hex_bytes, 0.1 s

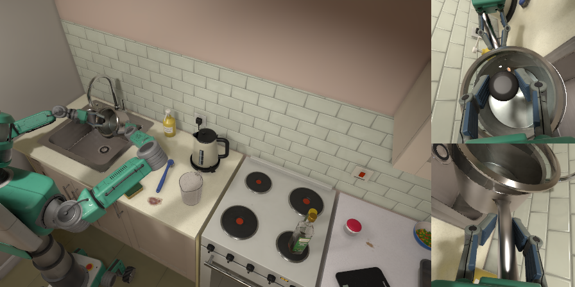R -464 1097 1218, -42 41 81, 14 -86 50, 21. L -606 1072 1223, 94 34 8, -24 79 -57, 37. Base. Camera 1265, 3 71 71, 100 -5 0

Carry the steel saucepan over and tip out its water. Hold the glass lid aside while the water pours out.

8218057E77C67F17B7FFF8198147E880B80D863FEB800800800
